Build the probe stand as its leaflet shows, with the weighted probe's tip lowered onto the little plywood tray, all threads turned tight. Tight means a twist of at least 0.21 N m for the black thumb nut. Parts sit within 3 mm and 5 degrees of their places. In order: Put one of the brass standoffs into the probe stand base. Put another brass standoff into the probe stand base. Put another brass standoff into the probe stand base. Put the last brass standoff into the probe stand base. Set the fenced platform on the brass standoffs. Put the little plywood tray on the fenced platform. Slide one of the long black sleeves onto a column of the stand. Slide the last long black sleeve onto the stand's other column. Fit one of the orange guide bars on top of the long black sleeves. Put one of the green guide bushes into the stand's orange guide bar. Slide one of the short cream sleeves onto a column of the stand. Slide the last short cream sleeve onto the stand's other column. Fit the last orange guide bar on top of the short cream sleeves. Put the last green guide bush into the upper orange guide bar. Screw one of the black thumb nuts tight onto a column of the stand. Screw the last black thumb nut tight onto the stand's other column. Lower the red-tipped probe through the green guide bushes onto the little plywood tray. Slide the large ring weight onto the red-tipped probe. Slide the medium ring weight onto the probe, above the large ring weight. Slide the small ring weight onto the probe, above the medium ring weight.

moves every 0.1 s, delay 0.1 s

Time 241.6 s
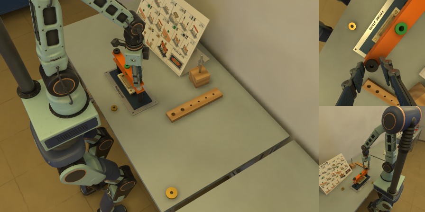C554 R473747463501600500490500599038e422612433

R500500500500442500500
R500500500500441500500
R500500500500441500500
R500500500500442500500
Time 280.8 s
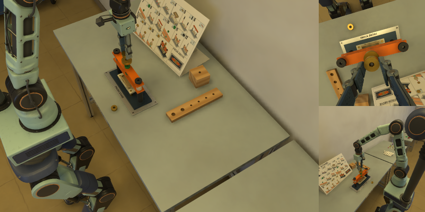C554 R461730485500600500449500586034e410616429

R500515499
R500509499
R499504499
R499501499
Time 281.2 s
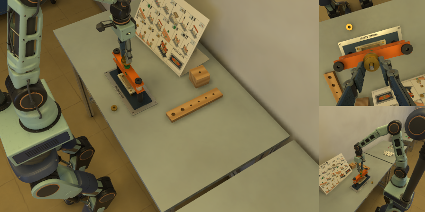C554 R461736485500600500449500586034e412617430

R499502500
hold
hold
R500501499499500500510
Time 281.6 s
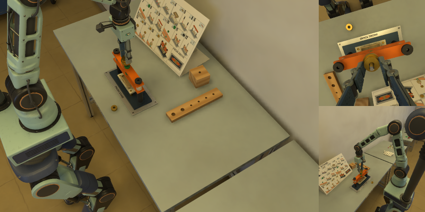C554 R460736485500600500449500586034e412617430

hold
R500501500
hold
R500498500
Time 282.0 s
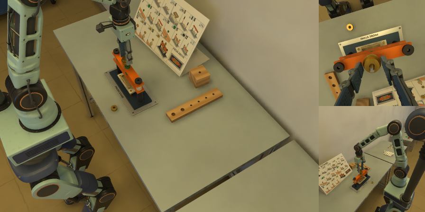C554 R460736485501600499449501586045e412617430

R499489500
R496482498501500500497
R487485492
R479495486
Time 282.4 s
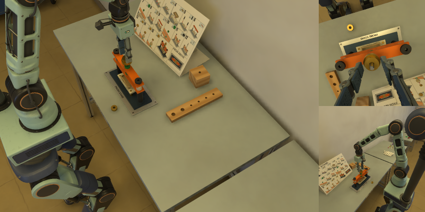C554 R459731484501600500449500586042e407615427

R476513483500501500500
R477531480
R480543475499501501500
R483549470
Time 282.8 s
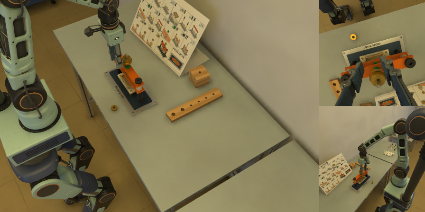C554 R449740476501600500449500586042e404614425

R487549468500501500500
R491549466
R496547467
R499544471
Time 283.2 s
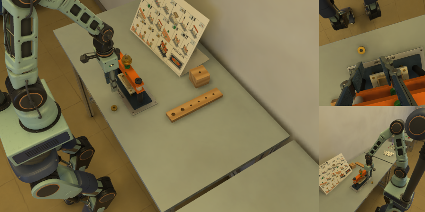C554 R444762461500600500450500587042e415617429

R500536482
R500524492
R500511498
hold
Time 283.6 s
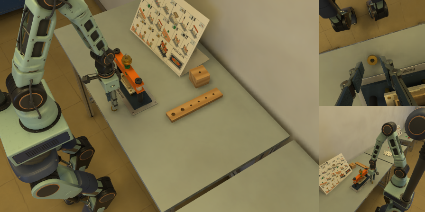C554 R444776455500600500450500587042e424623435

hold
hold
R502508501
R502515502
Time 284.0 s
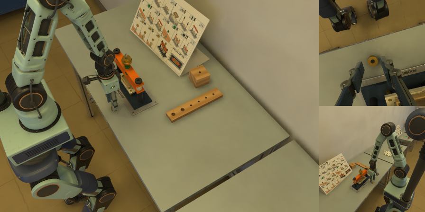C554 R445776455500600500450500587042e425623436

R502517502
R501515501
R500509501
hold
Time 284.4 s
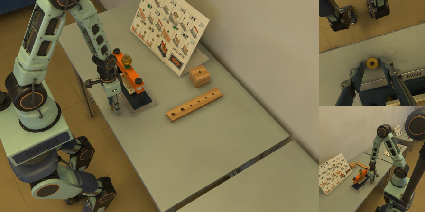C554 R445783455500600500450500587042e430628441

hold
R500499499500500500476
hold
R500500500
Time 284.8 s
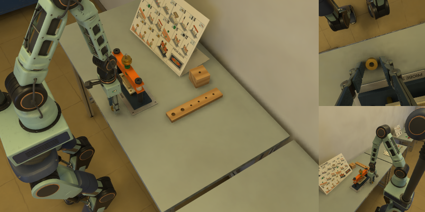C554 R445783455500600500450500587034e430628441

hold
hold
hold
hold
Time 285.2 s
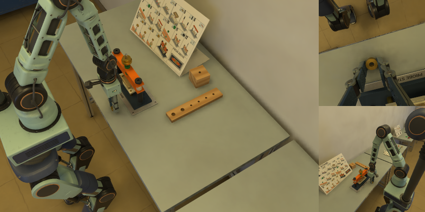C554 R445783455500600500450500587027e430628441

hold
R501490502
R503477504
R506461510
R510450516e469477469
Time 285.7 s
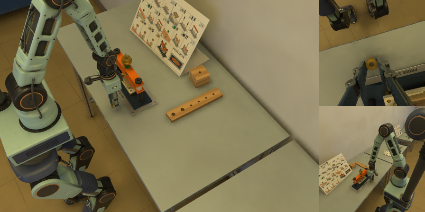C554 R447773458501600500450500587027e423622434

R512444519e466480471
R513443519
R513442521
R513443521500499501500
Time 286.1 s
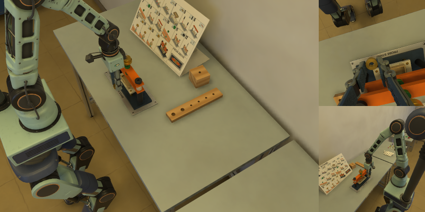C554 R452748466501600500450501587027e408615424

R514445523
R517447527
R521461533
R525476538500499500500
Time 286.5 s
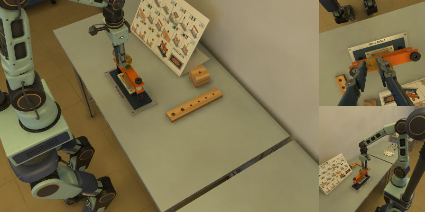C554 R459726477500600500450500586027e405614423

R520493532
R512504520
R505506509
hold
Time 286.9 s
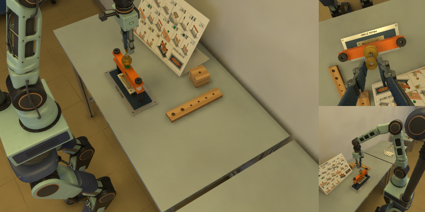C554 R464726487500600499449500586027e413617429

hold
hold
R497500497
R494500495
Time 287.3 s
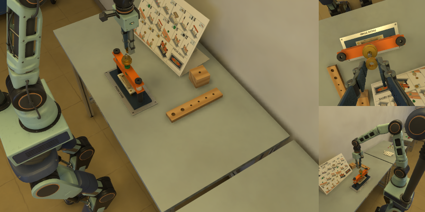C554 R464726487500600500449500586027e412616428

R493500495
R493501496
R496502498
R498503499
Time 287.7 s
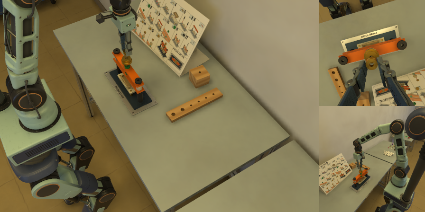C554 R461726485500600500449500586027e410615427

R499507499
R499509499
R499510500
R499510500
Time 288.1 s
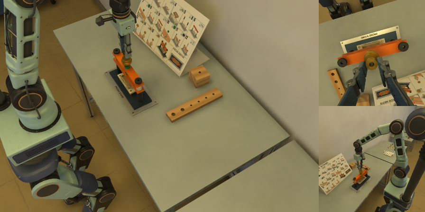C554 R461730485500600500449500586027e411616428

R499510500
R499509500
R499506500
hold
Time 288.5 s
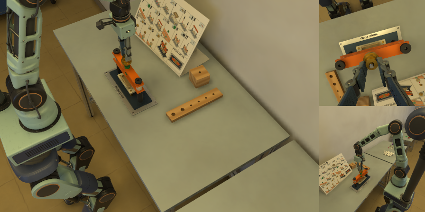C554 R461733485500600500449500586027e412616429

hold
hold
R500500500
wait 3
R500500500500500500510
R500500500500500500509
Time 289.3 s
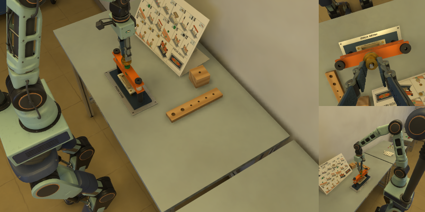C554 R461733485500600500449500586027e412616429

hold
hold
R500497500
R501488500
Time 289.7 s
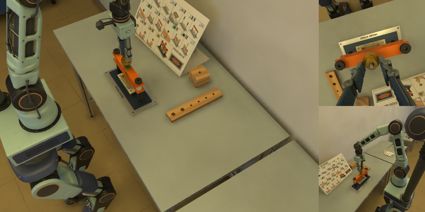C554 R461733485500600500449500586036e412616428

R500476499500500500534
R496464496
R491457492
R484457485
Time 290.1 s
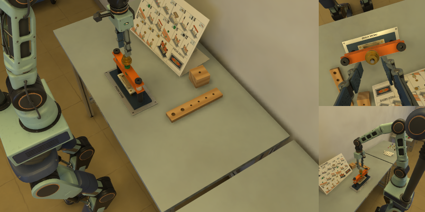C554 R459718483501600500449500586060e404614424

R481465481
R483475484
R489485490
hold
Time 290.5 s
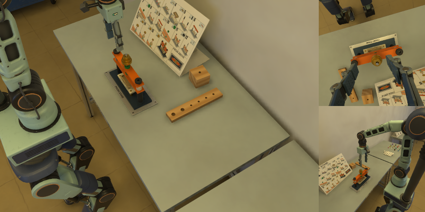C554 R452706476501600500449500586070e392612417

hold
hold
R500500500
hold
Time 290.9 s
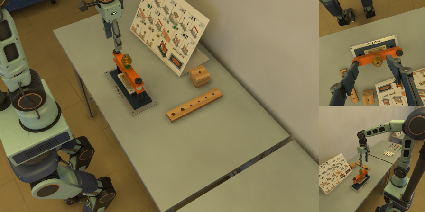C554 R452706476500600500449500586070e392612417

hold
hold
hold
hold
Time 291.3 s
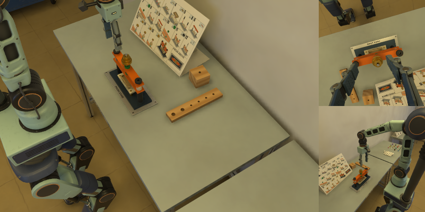C554 R452706476500600500449500586070e392612417

hold
hold
hold
hold
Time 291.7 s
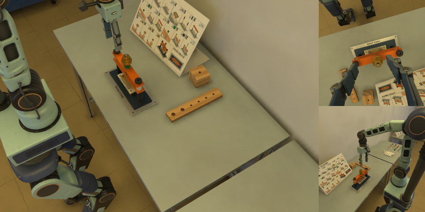C554 R452706476500600500449500586070e392612417

done
